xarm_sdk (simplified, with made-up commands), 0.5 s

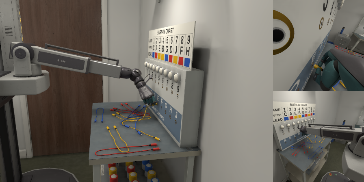R 782 -166 92, 42 -2 -91, -3 -100 1, 0, tips 18 39 103, 19 59 105, 7 33 70, -8 29 64, -17 31 56. Base. Camera 357 -1294 469, 26 94 -23, 97 -26 2
arm.set_servo_cartesian([782.3, -166.0, 91.6, 179.6, -25.1, -1.7])
arm.set_gripper_position(0)
arm.move_thumb(18.0, 39.1, 103.5)
arm.move_index(18.8, 58.8, 104.7)
arm.move_middle(7.1, 32.5, 69.6)
arm.move_ring(-7.8, 28.5, 63.7)
arm.move_little(-17.2, 30.6, 56.1)
base.move(0.0, 0.0, 0.0)

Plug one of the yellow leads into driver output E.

arm.set_servo_cartesian([787.2, -164.7, 94.8, 179.6, -25.1, -1.6])
arm.move_thumb(21.9, 61.1, 86.5)
arm.move_index(23.6, 38.9, 89.7)
arm.move_middle(7.0, 32.7, 70.2)
arm.move_ring(-8.6, 29.0, 63.0)
arm.move_little(-15.9, 30.8, 57.4)
